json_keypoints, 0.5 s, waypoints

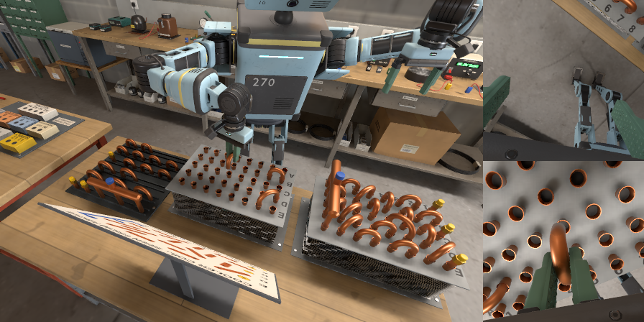R 474 -186 219, 0 0 -100, -60 -80 0, 14. L 409 331 440, 0 0 -100, 0 -100 0, 110. Base. Camera 1027 -200 705, -74 6 -67, 4 100 5
{"right": {"points": [474.3, -185.9, 338.5, 484.1, -171.9, 218.5, 463.5, -199.5, 218.6]}, "left": {"points": [409.7, 330.9, 560.0, 409.5, 266.4, 439.8, 409.4, 396.4, 440.3]}, "base": [0.0, 0.0, 0.000]}

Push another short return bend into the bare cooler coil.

{"right": {"points": [543.9, -93.0, 334.6, 548.4, -82.9, 214.7, 540.6, -101.9, 214.5]}, "left": {"points": [409.6, 331.2, 559.9, 409.3, 266.5, 439.8, 409.2, 396.5, 440.1]}, "base": [-0.1, -0.2, 0.000]}
